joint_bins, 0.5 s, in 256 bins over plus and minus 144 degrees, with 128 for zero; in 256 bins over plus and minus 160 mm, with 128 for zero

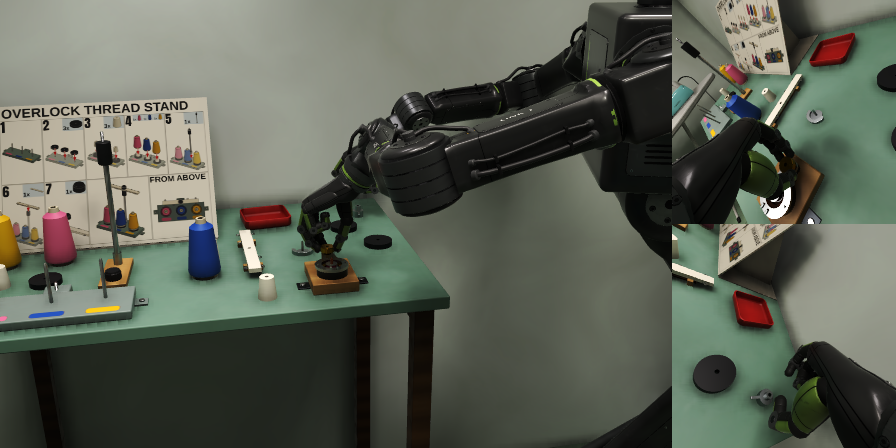R joints 33 62 -46 105 30 -61 59, 517 -358 852, 9 -1 -100, 96 -25 9, 17, tips 17 25 107, 18 70 108, 6 44 74, -10 40 66, -22 39 60. L joints 71 14 -90 91 36 -73 76, 518 -38 857, -1 -2 -100, -99 15 0, 16, tips 15 -32 124, 24 -60 125, 6 -64 125, -10 -42 56, -22 -41 52. Torso joints 429. Base. Camera 284 1138 1332, 17 -92 -34, -98 -18 -1

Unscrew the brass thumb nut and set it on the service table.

128 128 128 128 128 128 128 47 128 128 128 128 128 128 128 128 128 128 128 128 128 128 128 128 110 130 105 132 101 167 3 128 128 128 128 128 128 128 128 128 127 128 128 128 127 127 128 128 128 128
